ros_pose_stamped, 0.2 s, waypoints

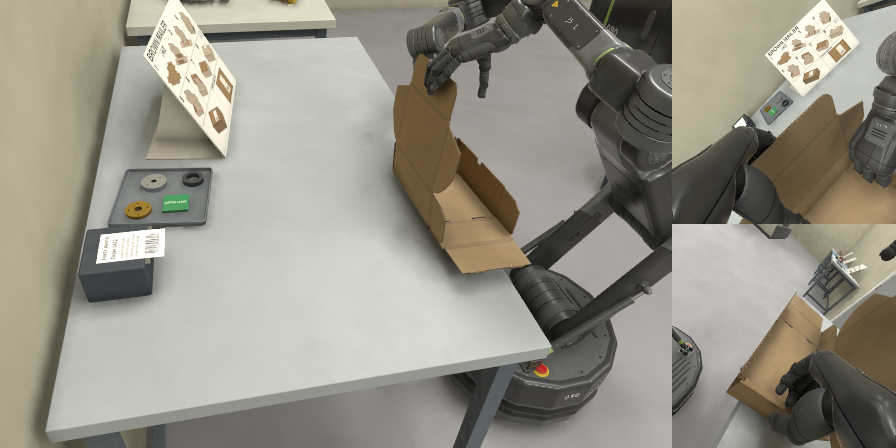R 403 -108 884, 2 2 -100, 2 100 2, 15, tips 15 29 125, 21 65 125, 5 54 116, -12 66 122, -28 67 109. L 439 19 1078, 7 -3 -100, -95 31 -7, 88, tips 15 4 125, 21 -98 125, 4 -98 125, -12 -99 122, -28 -99 105. Base. Camera 925 904 1551, -21 -73 -65, -97 24 4
right_pose: {position: {x: 0.4031, y: -0.1083, z: 0.8836}, orientation: {x: 0.012, y: 1.000, z: 0.010, w: 0.010}}
right_gripper: {position: 0.0150}
right_thumb: {thumb_x: 0.0148, thumb_y: 0.0293, thumb_z: 0.1248}
right_index: {index_x: 0.0210, index_y: 0.0648, index_z: 0.1253}
right_middle: {middle_x: 0.0046, middle_y: 0.0538, middle_z: 0.1161}
right_ring: {ring_x: -0.0122, ring_y: 0.0657, ring_z: 0.1218}
right_little: {little_x: -0.0275, little_y: 0.0670, little_z: 0.1088}
left_pose: {position: {x: 0.4385, y: 0.0193, z: 1.0784}, orientation: {x: -0.585, y: 0.810, z: -0.030, w: 0.020}}
left_gripper: {position: 0.0878}
left_thumb: {thumb_x: 0.0150, thumb_y: 0.0045, thumb_z: 0.1247}
left_index: {index_x: 0.0211, index_y: -0.0984, index_z: 0.1253}
left_middle: {middle_x: 0.0040, middle_y: -0.0983, middle_z: 0.1254}
left_ring: {ring_x: -0.0124, ring_y: -0.0993, ring_z: 0.1218}
left_little: {little_x: -0.0279, little_y: -0.0989, little_z: 0.1052}
base: {forward: 0.0000, left: 0.0000, turn_left: 0.000}

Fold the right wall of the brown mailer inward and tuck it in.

right_pose: {position: {x: 0.4014, y: -0.1120, z: 0.8698}, orientation: {x: 0.013, y: 1.000, z: 0.002, w: 0.001}}
right_gripper: {position: 0.0246}
right_thumb: {thumb_x: 0.0150, thumb_y: 0.0292, thumb_z: 0.1248}
right_index: {index_x: 0.0210, index_y: 0.0649, index_z: 0.1253}
right_middle: {middle_x: 0.0036, middle_y: 0.0728, middle_z: 0.1291}
right_ring: {ring_x: -0.0122, ring_y: 0.0656, ring_z: 0.1218}
right_little: {little_x: -0.0276, little_y: 0.0668, little_z: 0.1088}
left_pose: {position: {x: 0.4467, y: 0.0290, z: 1.0959}, orientation: {x: -0.585, y: 0.810, z: -0.030, w: 0.020}}
left_thumb: {thumb_x: 0.0152, thumb_y: 0.0043, thumb_z: 0.1245}
left_index: {index_x: 0.0211, index_y: -0.0986, index_z: 0.1255}
left_middle: {middle_x: 0.0040, middle_y: -0.0982, middle_z: 0.1258}
left_ring: {ring_x: -0.0124, ring_y: -0.0992, ring_z: 0.1218}
left_little: {little_x: -0.0277, little_y: -0.0991, little_z: 0.1045}
base: {forward: -0.0001, left: 0.0000, turn_left: 0.000}
